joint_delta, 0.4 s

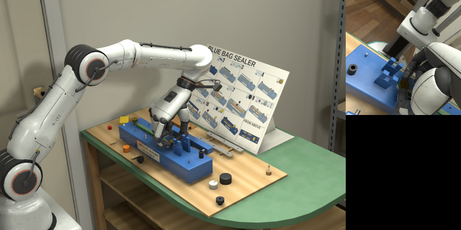R joints -1 40 69 -54 140 127, 583 -10 77, -2 0 -100, -100 0 2, 6, tips 22 47 154, 27 86 157, 9 63 99, -14 59 88, -30 57 79. Torso joints 457. Base. Camera -321 -1293 960, 52 73 -44, 80 -60 -5

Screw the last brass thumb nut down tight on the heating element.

R501500499499501499508t500494500i500505500m500500500r500500499l500500500 B500500500
